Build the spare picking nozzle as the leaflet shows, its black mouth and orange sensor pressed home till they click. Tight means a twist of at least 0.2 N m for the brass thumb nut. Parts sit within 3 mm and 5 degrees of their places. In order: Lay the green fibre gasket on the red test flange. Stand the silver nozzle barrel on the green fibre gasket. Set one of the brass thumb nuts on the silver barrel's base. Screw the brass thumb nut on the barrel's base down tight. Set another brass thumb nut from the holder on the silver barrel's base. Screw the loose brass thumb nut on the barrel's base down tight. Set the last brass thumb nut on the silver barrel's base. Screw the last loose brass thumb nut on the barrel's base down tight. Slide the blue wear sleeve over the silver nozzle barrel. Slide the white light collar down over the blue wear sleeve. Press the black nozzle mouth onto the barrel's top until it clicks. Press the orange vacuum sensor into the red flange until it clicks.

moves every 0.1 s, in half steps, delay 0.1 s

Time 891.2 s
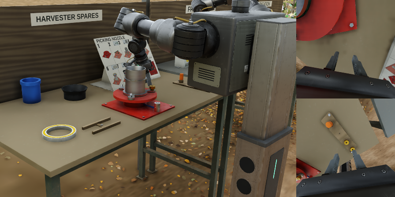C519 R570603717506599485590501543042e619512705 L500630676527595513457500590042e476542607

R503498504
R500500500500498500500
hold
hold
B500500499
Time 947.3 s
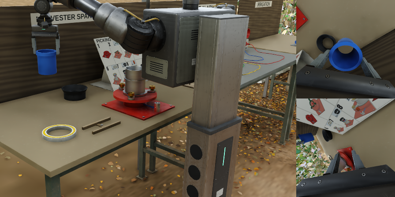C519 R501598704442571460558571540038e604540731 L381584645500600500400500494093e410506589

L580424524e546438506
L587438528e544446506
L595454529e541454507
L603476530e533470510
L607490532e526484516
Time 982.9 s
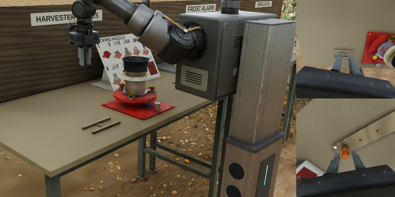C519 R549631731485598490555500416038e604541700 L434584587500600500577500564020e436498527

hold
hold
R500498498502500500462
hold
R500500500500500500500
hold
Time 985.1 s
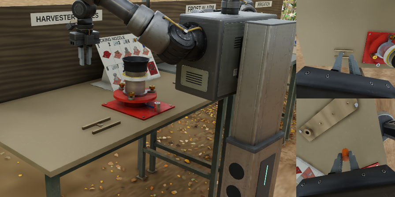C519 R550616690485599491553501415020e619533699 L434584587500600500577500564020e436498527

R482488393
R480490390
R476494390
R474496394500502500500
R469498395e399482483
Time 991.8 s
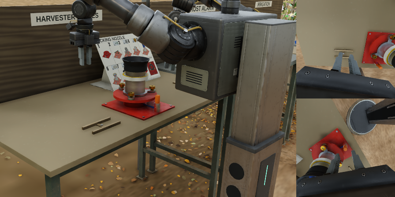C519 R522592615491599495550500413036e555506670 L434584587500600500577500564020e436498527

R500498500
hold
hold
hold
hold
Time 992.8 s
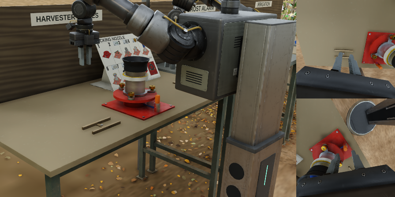C519 R522591615492600495550500413036e556505670 L434584587500600500577500564020e436498527

done
